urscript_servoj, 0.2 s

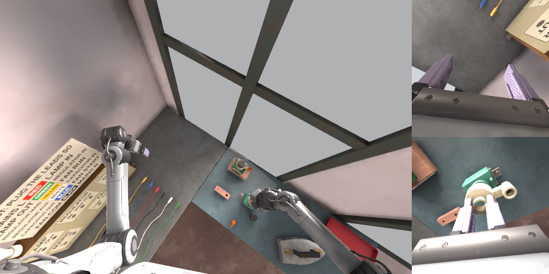R joints 5 40 -53 87 -43 -48 -41, 269 -245 137, 0 0 -100, -72 -69 0, 24. L joints -4 -1 19 104 2 -100 -21, 386 372 315, 0 0 -100, 0 100 0, 94. Torso joints 771. Base. Camera 215 9 1098, 36 6 -93, 16 -99 0
servoj([0.0956, 0.6931, -0.9197, 1.5136, -0.7555, -0.8333, -0.7122]) # right
rq_move(190) # right
servoj([-0.0699, -0.0193, 0.3397, 1.8122, 0.0309, -1.7399, -0.3706]) # left
rq_move(0) # left
set_torso([0.771])
set_base([0.000, 0.000, 0.0000])

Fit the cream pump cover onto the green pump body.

servoj([0.1145, 0.6981, -0.9556, 1.4928, -0.7333, -0.8110, -0.7899]) # right
rq_move(255) # right
set_base([0.000, 0.000, 0.0001])
